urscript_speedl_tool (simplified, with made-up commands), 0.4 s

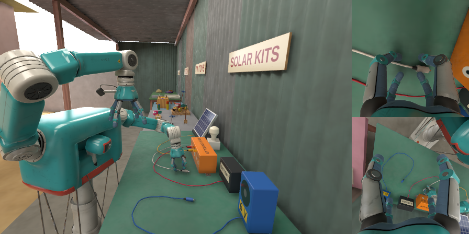R -180 164 665, 0 100 0, 30 0 95, 126, tips 0 -73 123, 72 0 123, 0 72 123, -72 0 123. L 32 522 979, 17 98 0, 66 -12 74, 48, tips 0 31 123, 31 0 123, 0 -31 123, -30 0 122. Base. Camera 545, 0 22 98, 100 -2 0

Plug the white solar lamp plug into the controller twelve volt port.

right: speedl(in_tool([0.000, 0.000, 0.000, 0.00, 0.00, 0.00]), a=5)
right: rq_move(0)
right: set_thumb([0.000, 0.000, 0.000])
right: set_index([0.000, 0.000, 0.000])
right: set_middle([0.000, 0.000, 0.000])
right: set_ring([0.000, 0.000, 0.000])
left: speedl(in_tool([-0.002, 0.006, -0.020, 0.01, 0.00, 0.04]), a=5)
left: rq_move(141)
left: set_thumb([0.000, 0.000, 0.000])
left: set_index([0.000, 0.000, 0.000])
left: set_middle([0.000, 0.000, 0.000])
left: set_ring([0.002, 0.000, 0.001])
set_base([0.000, 0.000, 0.000])
